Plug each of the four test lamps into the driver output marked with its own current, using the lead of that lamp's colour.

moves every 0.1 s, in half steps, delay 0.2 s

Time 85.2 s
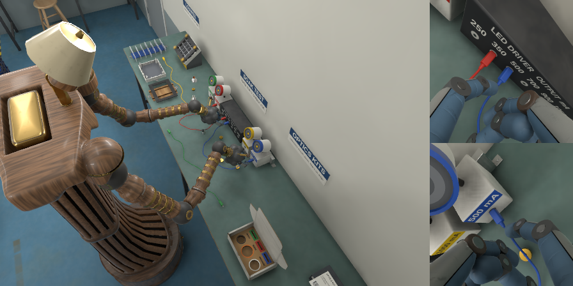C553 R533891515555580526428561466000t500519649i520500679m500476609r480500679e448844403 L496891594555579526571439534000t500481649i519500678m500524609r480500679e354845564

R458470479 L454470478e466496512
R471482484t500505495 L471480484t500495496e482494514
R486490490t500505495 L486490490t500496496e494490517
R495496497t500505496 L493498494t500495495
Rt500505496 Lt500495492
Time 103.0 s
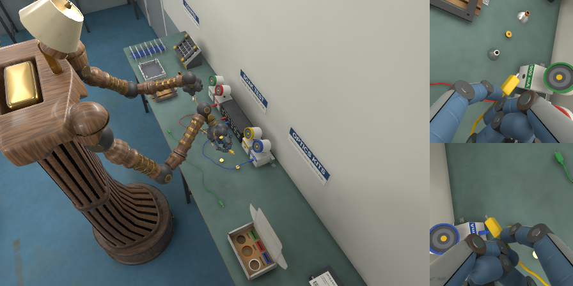C553 R514862509546580463437559551000t500519653i511500676m500476609r490500675e425845456 L459862633501583556501444583000t500481649i510500675m500524609r490499675e360836607

B500463500
B501469500
B501475500
B500482500
B500488500
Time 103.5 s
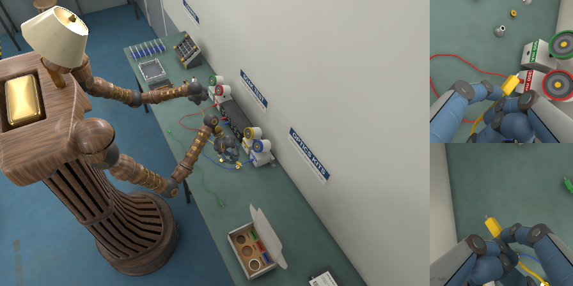C553 R523862490546581463438559551000t500519652i511500676m500477609r490500675e433845439 L468861615501583556501444583000t500481650i510500675m500525608r490499675e369836589

hold
hold
hold
hold
hold
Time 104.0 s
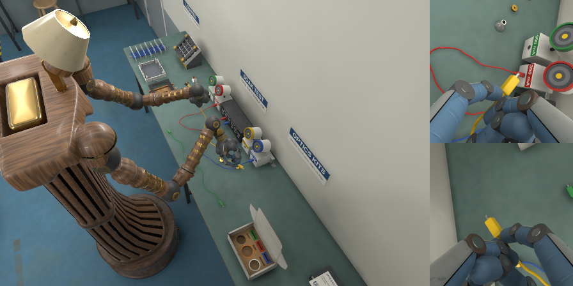C553 R523862489547580463438560551000t500519653i511500676m500476609r490500675e434845436 L469862613501583556501444583000t500481649i510500675m500524609r490499675e370836587

hold
hold
hold
hold
hold
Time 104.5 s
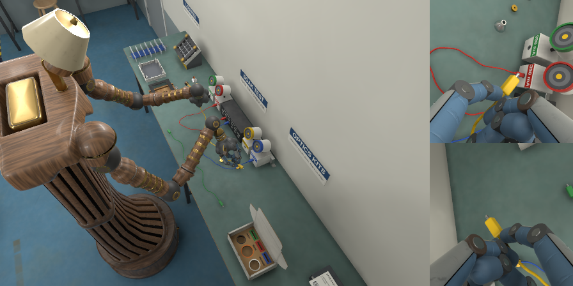C553 R523862488547580463438560551000t500519652i511500676m500477609r490500675e434845436 L469862613501583556501444583000t500481649i510500675m500524608r490499675e370836587

R500498502500496500500 L503498495500504500500
R503498505500492500500 L509498488500510500500
R506498508502484500500 L518498480500518500500
R511498513502476500500 L525498473500524500500
R513498520500468500500 L533498467502530499500
